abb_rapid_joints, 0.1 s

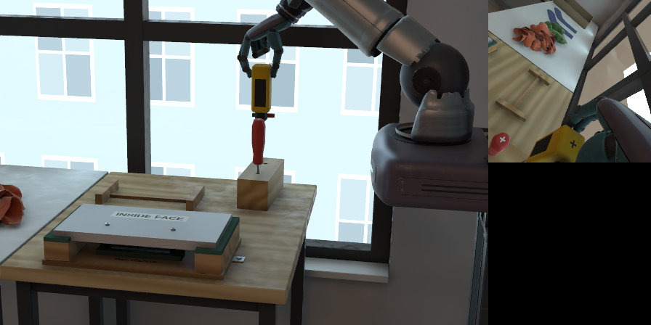R joints 17 55 -74 86 -90 -83 82, 422 -415 290, -1 0 -100, 100 -3 -1, 36, tips 15 19 125, 24 70 125, 6 70 125, -10 43 56, -22 42 51. Torso joints 749. Base. Camera 156 1413 596, 16 -95 -27, -99 -17 2
MoveAbsJ [17.0,54.9,-73.8,86.1,-90.2,-82.8,81.7], vmax, fine, tool0;
g_MoveTo 35.8;
Set_thumb [15.3,19.2,124.5];
Set_index [23.7,69.7,125.3];
Set_middle [6.4,70.3,125.5];
Set_ring [-10.3,42.6,55.5];
Set_little [-22.1,42.1,50.8];
Set_torso [748.9];
Set_base [0.0,0.0,0.0];

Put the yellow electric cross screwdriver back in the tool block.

MoveAbsJ [18.5,55.5,-74.1,87.0,-89.5,-82.7,81.1], vmax, fine, tool0;
g_MoveTo 20.7;
Set_thumb [16.8,55.1,112.6];
Set_index [22.0,52.9,120.3];
Set_middle [5.4,51.5,117.8];
Set_ring [-10.6,42.1,56.1];
Set_little [-21.7,42.1,50.8];
Set_base [0.0,0.1,0.0];
